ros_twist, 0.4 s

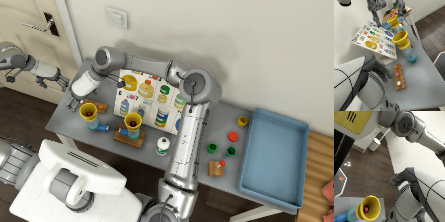R 397 216 1100, 5 17 -98, -87 49 4, 91, tips 10 -2 134, 26 105 136, 7 104 135, -11 43 71. L 446 410 997, 0 0 -100, -38 92 0, 62, tips 12 -11 134, 26 -89 135, 7 -90 135, -11 -43 71. Camera -1 -180 2070, 45 8 -89, 36 -93 9

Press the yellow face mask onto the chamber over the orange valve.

right_twist: {linear: {x: 0.005, y: -0.001, z: 0.010}, angular: {x: 0.00, y: 0.00, z: 0.00}}
right_gripper: {position: 0.091}
right_thumb: {thumb_x: 0.000, thumb_y: 0.000, thumb_z: 0.000}
right_index: {index_x: 0.000, index_y: 0.000, index_z: 0.000}
right_middle: {middle_x: 0.000, middle_y: 0.000, middle_z: 0.000}
right_ring: {ring_x: 0.000, ring_y: 0.000, ring_z: 0.000}
left_twist: {linear: {x: 0.000, y: 0.000, z: 0.000}, angular: {x: 0.00, y: 0.00, z: 0.00}}
left_gripper: {position: 0.062}
left_thumb: {thumb_x: 0.000, thumb_y: 0.000, thumb_z: 0.000}
left_index: {index_x: 0.000, index_y: 0.000, index_z: 0.000}
left_middle: {middle_x: 0.000, middle_y: 0.000, middle_z: 0.000}
left_ring: {ring_x: 0.000, ring_y: 0.000, ring_z: 0.000}
